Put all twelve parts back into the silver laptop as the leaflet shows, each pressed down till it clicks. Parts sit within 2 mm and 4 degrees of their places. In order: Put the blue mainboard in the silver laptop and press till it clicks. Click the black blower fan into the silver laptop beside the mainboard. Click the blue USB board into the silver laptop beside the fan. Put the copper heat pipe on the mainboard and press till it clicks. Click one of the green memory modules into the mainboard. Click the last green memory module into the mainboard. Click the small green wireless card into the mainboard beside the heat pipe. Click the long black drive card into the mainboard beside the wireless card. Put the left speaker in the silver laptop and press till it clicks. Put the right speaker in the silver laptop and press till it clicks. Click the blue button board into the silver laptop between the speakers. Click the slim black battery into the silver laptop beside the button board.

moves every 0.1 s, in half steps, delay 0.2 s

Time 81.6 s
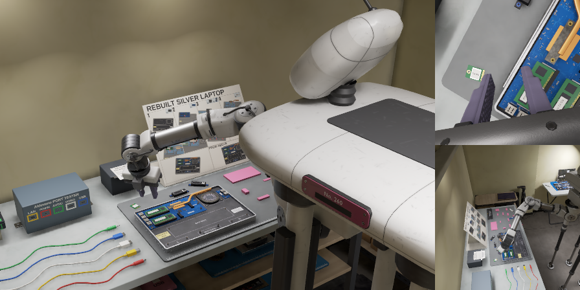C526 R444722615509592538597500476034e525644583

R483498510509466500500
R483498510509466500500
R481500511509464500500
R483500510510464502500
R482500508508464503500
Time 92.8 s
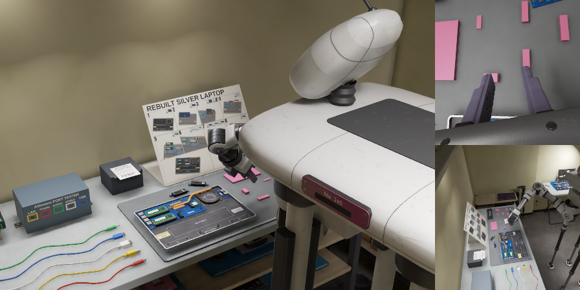C526 R531716634545579542568500427034e580637579

R603500532500488500500
R604500531500488500500e576510450
R604502531500488500500e578530449
R604506531500488500500
R603508532502488499500
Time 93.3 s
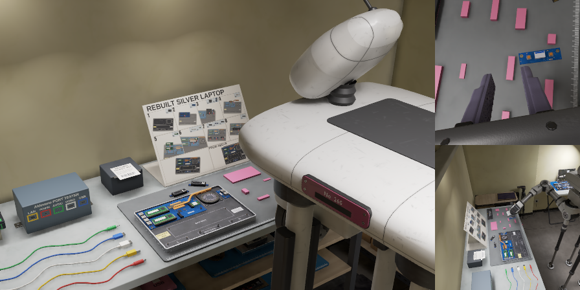C526 R559716643540579547576500435034e603639567

R603508532502488499500
R604510531500488500500
R602514531500488500500
R594516528500488500500
R584518525500488500500
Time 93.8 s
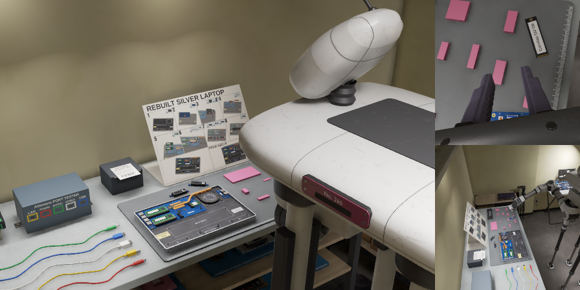C526 R588718652535579551583500444034e618644554

R569518521500490500500
R551518514501492502500
R526510508
hold
hold
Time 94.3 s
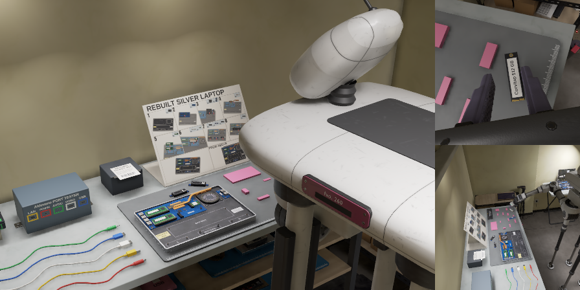C526 R606723657529579554588501452034e624648547

hold
R506518508498504501495
R511536515495506502500
R512546517495506502500
R508542514496506502500
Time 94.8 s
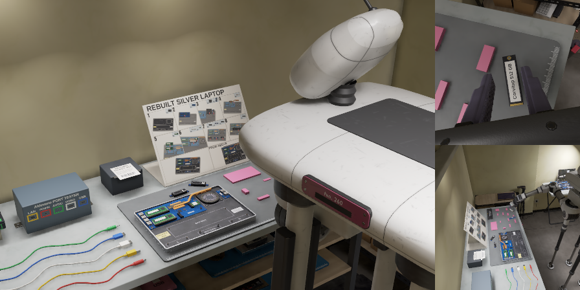C526 R608726658530580553587501450034e624650548

R505534506
R501524502
R500516500
R500510500
hold
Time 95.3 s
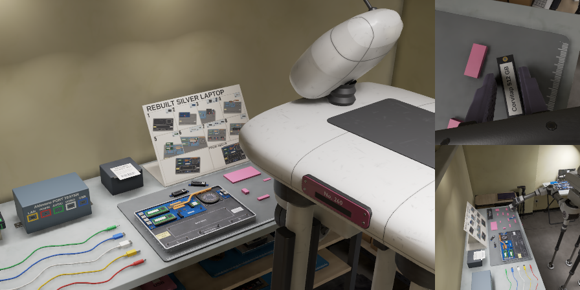C526 R609735661530581550585500447029e622657552

hold
R500504500498500501471
hold
hold
hold
hold
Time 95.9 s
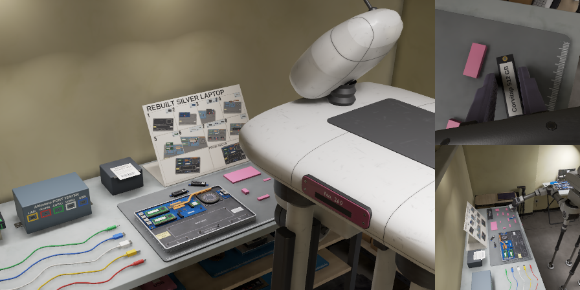C526 R609735661530581549585500447022e622657552

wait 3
R500484500500500500500e499484498
R495464498e498470496
R474456490502504499500
R446464478500506500500
R422470469499508498500
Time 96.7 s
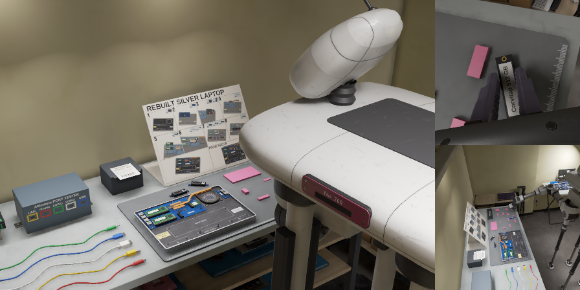C526 R609731661530581550585500447020e622654552

R409476465499510498500
R404480463500510500500
R401482462498510501500
R403486461498510501500e465482534
R401490462500510500500
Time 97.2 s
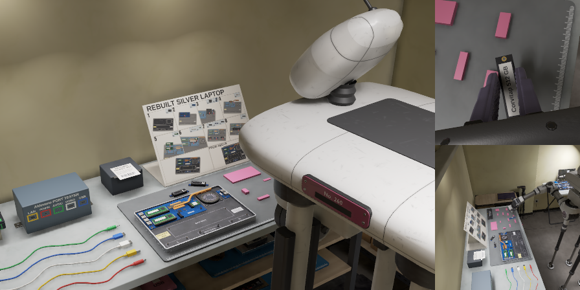C526 R588724653535581548581500441020e618647555

R401492462500510500500
R401494462500510500500
R403496461500510500500
R400498460498510501500
R400498460498510501500
